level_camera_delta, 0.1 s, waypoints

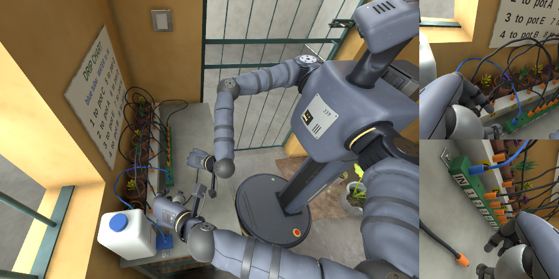R -13 694 475, 5 78 62, -98 -7 18, 9, tips 15 30 124, 15 64 126, 7 43 74, -10 40 66, -21 39 59. L -84 550 258, 3 65 76, 100 0 -4, 8, tips 15 -30 124, 15 -63 125, 6 -43 74, -10 -40 66, -22 -39 60. Base. Camera 751, 4 75 66, 100 -6 0

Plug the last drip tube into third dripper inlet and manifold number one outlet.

R503516499518492491501t500500500i500501501m500500499r500500500l499500500 L500500500500499500501t500500500i500499500m500500500r500500499l500500500 B500500500
